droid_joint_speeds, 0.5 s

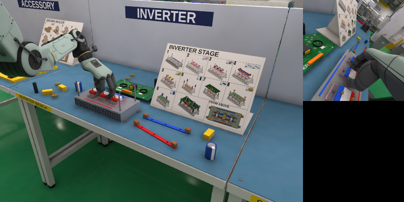R joints -24 23 70 -37 -107 109, 590 86 72, 2 -4 -100, -1 -100 4, 32, tips 19 29 149, 31 80 150, 8 80 150, -13 52 67. Torso joints 763. Base. Camera -74 -586 517, 74 48 -46, 54 -84 0

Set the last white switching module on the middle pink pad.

[0.00, 0.00, 0.18, -0.04, -0.14, -0.12, 0.62, 0.000, -0.012, 0.000, 0.000, 0.014, 0.000, 0.000, 0.013, 0.000, 0.000, -0.004, 0.015, 0.000, 0.000, 0.000, 0.000]
